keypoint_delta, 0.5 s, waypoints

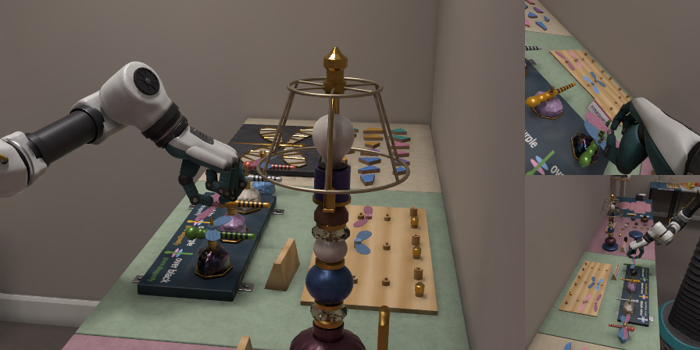R -70 402 1095, 8 100 1, 99 -8 8, 2, tips 17 34 107, 19 56 108, 7 45 63, -11 43 56, -22 42 51. Base. Camera 526, 0 30 95, 100 0 0

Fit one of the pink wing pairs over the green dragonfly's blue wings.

R493506502502500500494500500t500504498i501495498m500500500r500499500l500500500 B500500500
